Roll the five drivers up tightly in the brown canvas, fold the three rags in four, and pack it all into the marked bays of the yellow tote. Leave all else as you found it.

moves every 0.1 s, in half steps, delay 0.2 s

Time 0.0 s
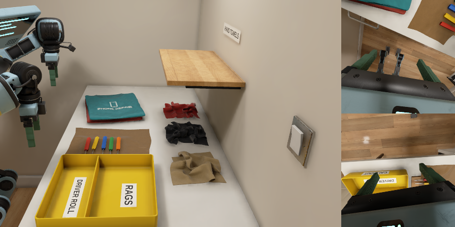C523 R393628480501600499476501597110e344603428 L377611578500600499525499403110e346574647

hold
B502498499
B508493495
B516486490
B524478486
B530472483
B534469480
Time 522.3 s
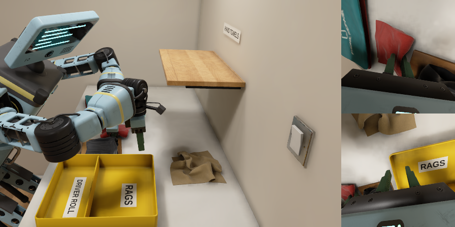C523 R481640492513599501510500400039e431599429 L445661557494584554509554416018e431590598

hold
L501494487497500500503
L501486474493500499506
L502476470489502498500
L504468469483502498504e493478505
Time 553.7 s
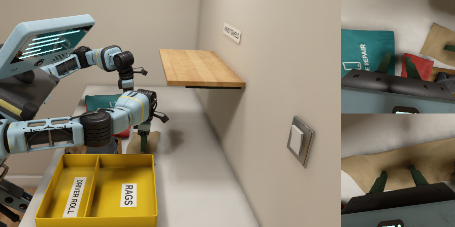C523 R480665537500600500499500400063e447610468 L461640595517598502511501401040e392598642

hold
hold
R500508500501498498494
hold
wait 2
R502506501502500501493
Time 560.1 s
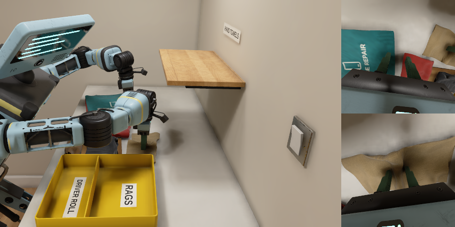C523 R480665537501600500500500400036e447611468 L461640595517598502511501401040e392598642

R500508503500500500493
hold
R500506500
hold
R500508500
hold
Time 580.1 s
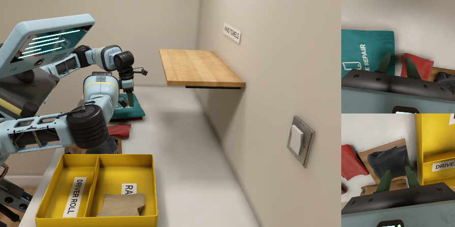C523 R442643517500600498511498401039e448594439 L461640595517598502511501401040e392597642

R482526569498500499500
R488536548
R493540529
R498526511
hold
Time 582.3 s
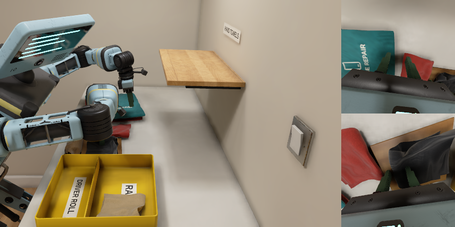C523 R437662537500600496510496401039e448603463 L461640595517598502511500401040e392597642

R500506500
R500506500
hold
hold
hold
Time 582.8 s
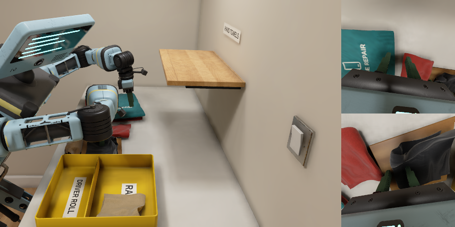C523 R437663537501600496510496401039e448603463 L461640595517598502511500401040e392597642

R500504500500500500495
R500504497
R500504497502500501494
R500504497
R500504497500500500494
hold
R501504498500500500494
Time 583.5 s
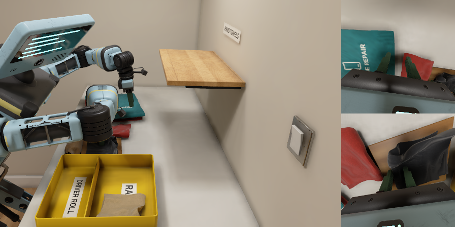C523 R437663536500600496510496401028e448603462 L461640595517598502511501401040e392597642

R500504497
R500506497502500501494
R500504497
R501504496500500500495
hold
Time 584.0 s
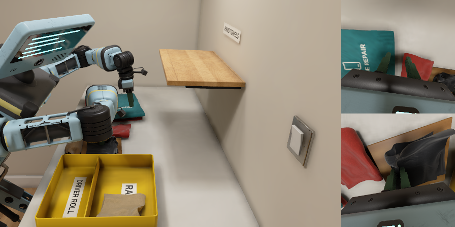C523 R437662536500600496510496401013e448603462 L461640595517598502511500401040e392597642

R501504496500500500495
R501504496500500500495
R501506496
hold
hold
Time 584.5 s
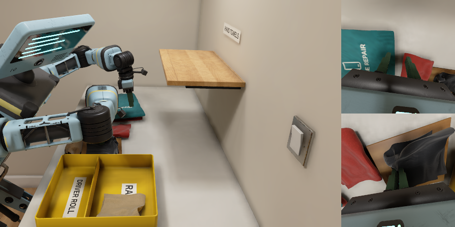C523 R437662535500600496510496401006e448603461 L461640595517598502511500401040e392597642

R501504498
R501502498
hold
R501502498
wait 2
R501496498
R501488496
R502478494
R504474493
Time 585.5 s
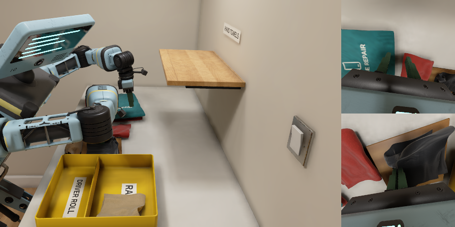C523 R437662535500600496510496401003e448603461 L461640595517598502511500401040e392597642

R502472491502500501500
R504470490
R505470488503500500500
R502474489504500501500
R501480490
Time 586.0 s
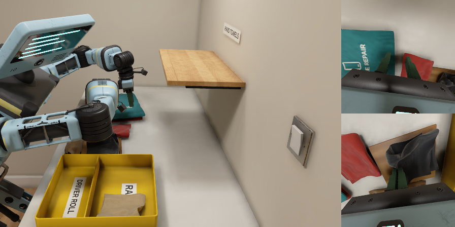C523 R438654532500600497510497401003e448600458 L461640595517598502511500401040e392597642

R502486491503500500500
R503492497
hold
hold
hold
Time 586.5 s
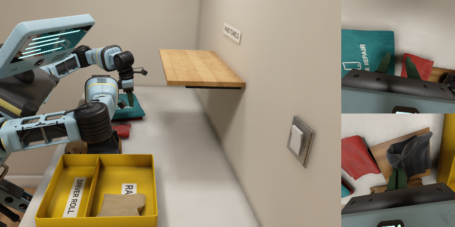C523 R439650530500600500510500401003e449598454 L461640595517598502511500401040e392597642

R501492496
R504482490
R506470484
R509464481e497478479
R512462481e496474480
R514462481500498500500
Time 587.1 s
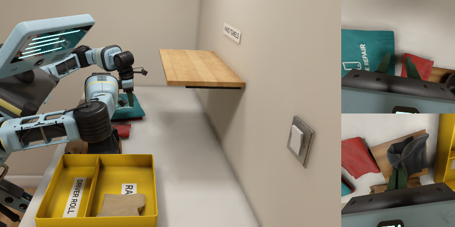C523 R440647529500600500510500400003e449597452 L461640595517598502511500401040e392597642

R516462482
R517462483
R522462484
R523464486
R523464486
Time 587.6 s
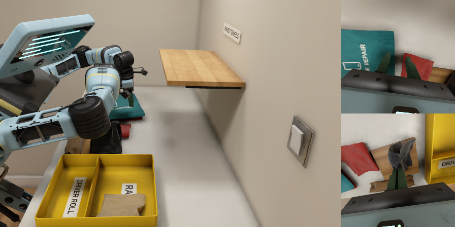C523 R444636524500600500511500401003e448591447 L461640595517598502511500401040e392598642

R525462487
R525464487
R526466488e492476493
R526466488e492478493
R526464491
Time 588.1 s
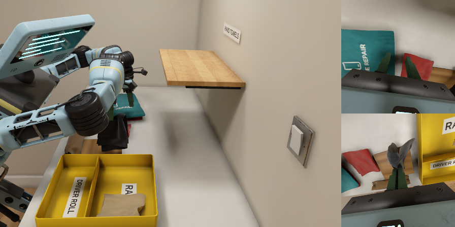C523 R450626520500600500511500401003e447588445 L461640595517598502511500401040e392598642

R526464491
R527466494
R522474493e495484503
R517482496e492478501
R510490498
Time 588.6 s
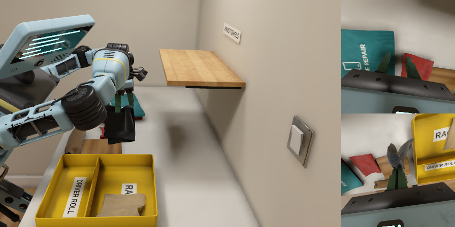C523 R457616517500600500511500401003e445583444 L461640595517598502511501401040e392598642

hold
hold
hold
hold
hold
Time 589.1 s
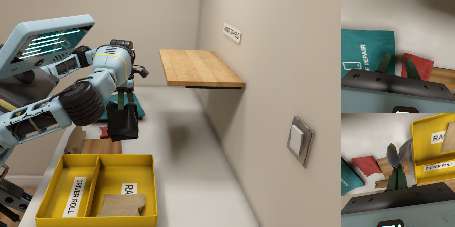C523 R460614517500600500511500401003e444580444 L461640595517598502511501401040e392598642

hold
hold
hold
hold
hold
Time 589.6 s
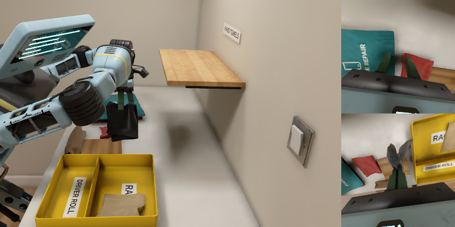C523 R460614517500600500511500401003e444580444 L461640595517598502511501401040e392598642

hold
hold
hold
hold
hold
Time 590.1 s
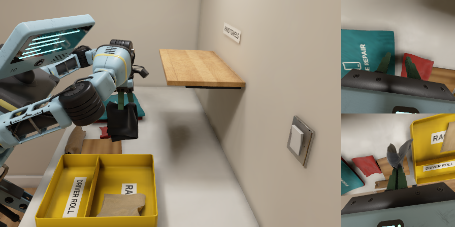C523 R460614517500600500511500401003e444580444 L461640595517598502511500401040e392598642

R501500490503500500500
R503500481506500500500
R505500470510500501500
R506500460513500501500
R506500457513500501500
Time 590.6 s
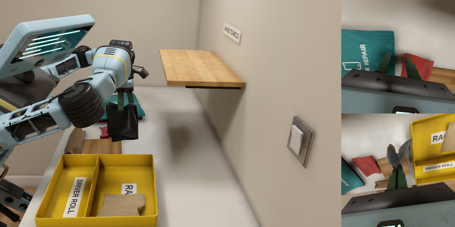C523 R460614515500600502510502401003e444581442 L461640595517598502511500401040e392598642

R507500458513500501500
R507500458514500502500
R507500458514500502500e491516441
R507498458513500501500e488514444
R504500459513500501500e487516446
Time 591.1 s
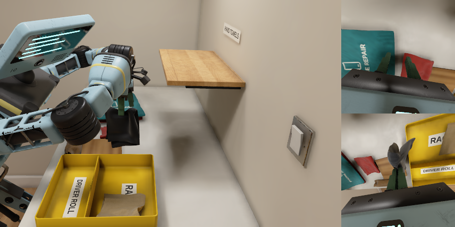C523 R462614504499599514510514402003e444586426 L461640595517598502511500401040e392598642

R504502459514500502500
R507502458517500502500
R507504456517500502500
R507506456517500502500
R506508460520500502500
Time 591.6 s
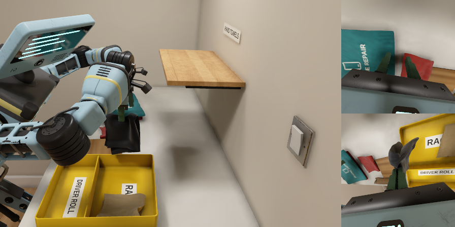C523 R464614493498596528510528404003e441591410 L461640595517598502511500401040e392597642

R505512461520500502500
R505516467517500502500
R505520473514500502500e475526459
R504530480514500502500e477522466
R503536484513500501500e477530466
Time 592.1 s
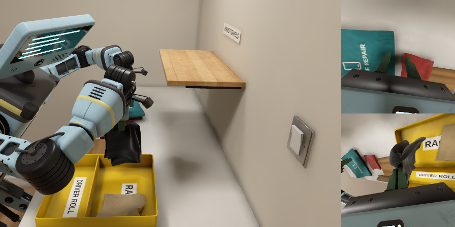C523 R466617482496590544510544411003e435600396 L461640595517598502510500401040e392597642

R502534489510500501500
R501526493507500501500
R500514497
R500506500
hold
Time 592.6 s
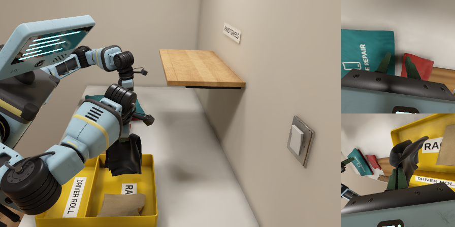C523 R466625478495585553509553416003e430607389 L461640595517598502511500401040e392598642

hold
hold
hold
hold
hold
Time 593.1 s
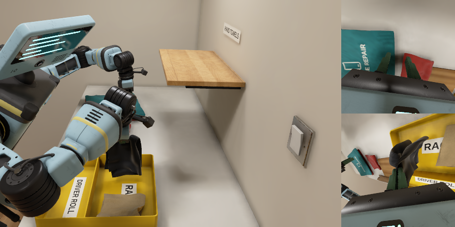C523 R466626478495585553509553416003e429608388 L461640595517598502511500401040e392598642

hold
hold
R499502510
R497504519
R499510526499500502500
R499514526
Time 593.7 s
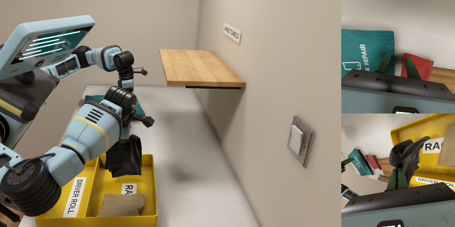C523 R466626479495585553509553416003e430608389 L461640595517598502511501401040e392598642

R498520520
R498524511
R499526504
R500528500
R501520490
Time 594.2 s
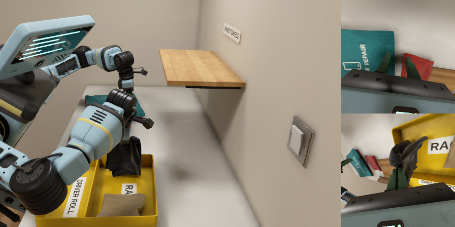C523 R466631484495585553509553416003e432609392 L461640595517598502511501401040e392598642

R502512480e488502487
R504504471e483496483
R503504466
R503506463
R503506463
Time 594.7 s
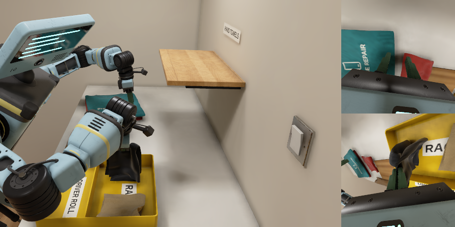C523 R466635479495585552509553416003e430611389 L461640595517598502510500401040e392597642

R503506466
R502508467
R502510470
R502512470
R502514473
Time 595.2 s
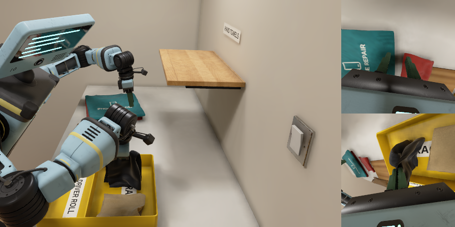C523 R467637470495585552509553416003e425612384 L461640595517598502511500401040e392597642

R502514473
R502516473
R502516473
R503518476
R503520476
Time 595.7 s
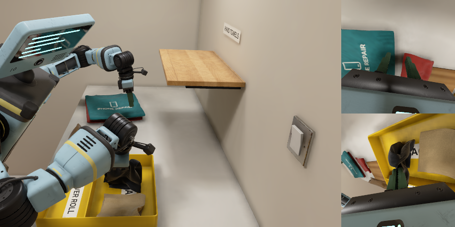C523 R468641462495585552509553415003e420614379 L461640595517598502511500401040e392597642

R503522476
R501520477
R502518483e487500491
R501514487e491494492
Re495498496
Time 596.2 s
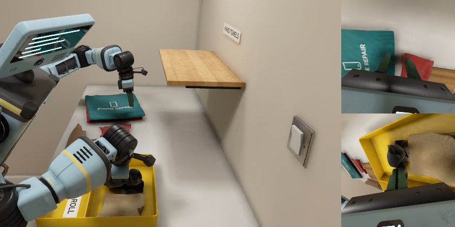C523 R469646456495585552509553416003e416616376 L461640595517598502511500401040e392597642

hold
hold
R500502500
hold
hold
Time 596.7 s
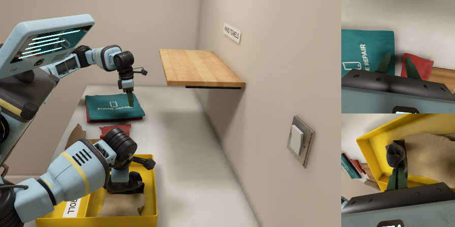C523 R469648455495585552509553415003e415616376 L461640595517598502511500401040e392597642

hold
R501496496
R502494491
R502490486
R502488480
R502488480
R503488481502500501500
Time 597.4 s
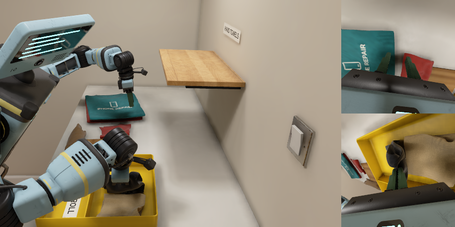C523 R469647453495585552509553415003e414615375 L461640595517598502511500401040e392597642

R502488480
R502488480
R502488480
R502488480
R502488480
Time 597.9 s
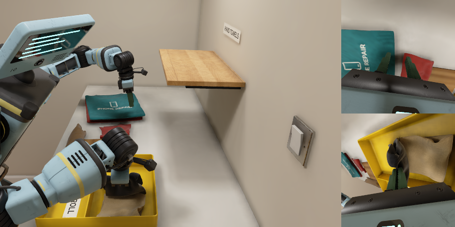C523 R470643448494585553508553416003e412615374 L461640595517598502511500401040e392597642

R502488483
R502492486
R502494489
R501496493
hold
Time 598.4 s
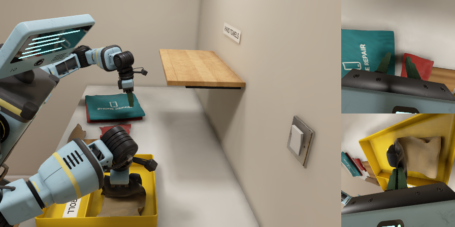C523 R470640443494585553508553416003e411614373 L461640595517598502511500401040e392597642

hold
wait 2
R500494503494502498500
R499488504486502498500
R498480509479500497500
R498476514473498498500
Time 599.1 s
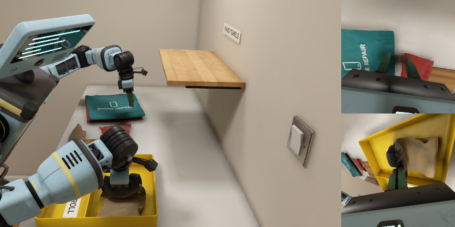C523 R470640442495586551508552415003e411613373 L461640595517598502511501401040e392597642

R498476514470500498500e533470523
R499480513470500498500e534470525
R498484511470500498500
R498486511470500498500
R501482514469500496500
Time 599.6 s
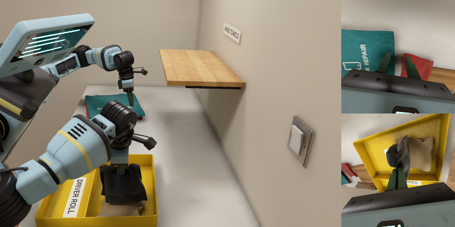C523 R470634445498596530509530405003e419607378 L461640595517598502511500401040e392598642

R498488514467500498500e535470536
R498490514469500499500e528458535 Le496492502
R498492514470500498500e525452538
R499496513469500496500e524456540
R498496514469500496500e521456540
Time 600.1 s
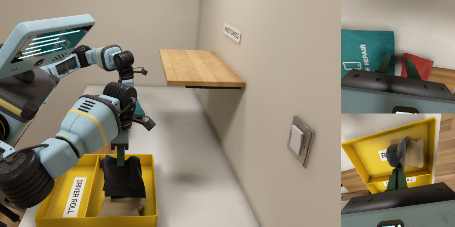C523 R469630449500600501510501400003e428599388 L461640595517598502511500401040e392597642

R498500514467500498500e520454544
R498502514469500499500e519456546
R500504516470500498500e517456550
R499506513470500498500e516462549
R499506510476500497500e511468542
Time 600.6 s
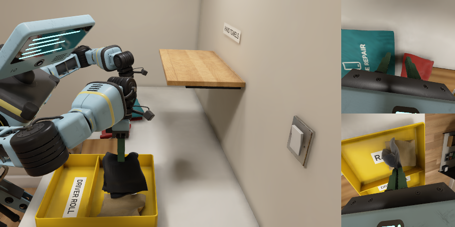C523 R469629452503596471509471405003e433587399 L461640595517598502511501401040e392597642

R501504508483500498500e506474532
R499502504490500499500
hold
hold
hold
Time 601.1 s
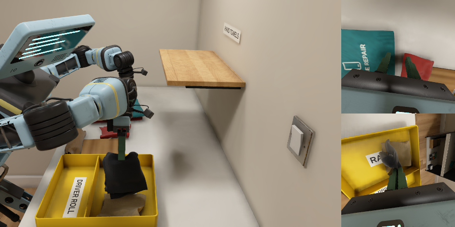C523 R469630455505588453508453412003e436580409 L461640595517598502511501401040e392597642

hold
hold
hold
hold
hold
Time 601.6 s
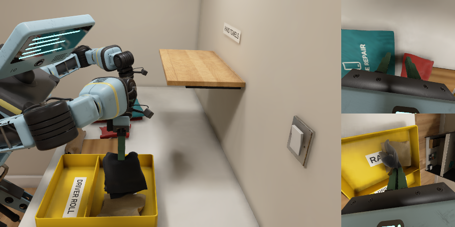C523 R469630455505588453508453412003e436580409 L461640595517598502511500401040e392597642

hold
R501502493
R503504484497498500500
R503508479496498502500
R503510479494498500500
